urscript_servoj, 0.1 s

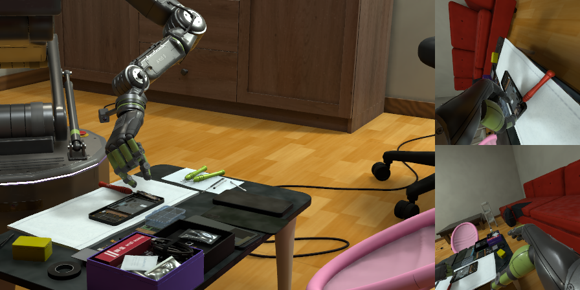R joints 30 38 -24 82 101 -42 1, 579 -169 519, 6 86 -50, 97 6 22, 96, tips 15 -12 123, 21 106 124, 4 106 125, -13 107 122, -28 104 102. L joints 30 47 -59 93 13 -38 3, 525 266 319, 40 41 -82, -68 74 4, 17, tips 15 -24 124, 15 -69 125, 6 -43 74, -10 -41 66, -21 -39 60. Torso joints 14. Camera 1878 70 796, -93 25 -28, 25 97 2
servoj([0.5151, 0.6580, -0.4247, 1.4261, 1.7590, -0.7277, 0.0130]) # right
rq_move(0) # right
set_thumb([0.015, -0.012, 0.123]) # right
set_index([0.021, 0.106, 0.124]) # right
set_middle([0.004, 0.106, 0.125]) # right
set_ring([-0.013, 0.107, 0.122]) # right
set_little([-0.028, 0.104, 0.102]) # right
servoj([0.5202, 0.8247, -1.0347, 1.6278, 0.2282, -0.6693, 0.0488]) # left
rq_move(210) # left
set_thumb([0.015, -0.024, 0.124]) # left
set_index([0.015, -0.069, 0.125]) # left
set_middle([0.006, -0.043, 0.074]) # left
set_ring([-0.010, -0.041, 0.066]) # left
set_little([-0.021, -0.039, 0.060]) # left
set_torso([0.014])

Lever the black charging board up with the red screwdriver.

servoj([0.5131, 0.8138, -1.0344, 1.6043, 0.2170, -0.6521, 0.0503]) # left
set_thumb([0.015, -0.025, 0.124]) # left
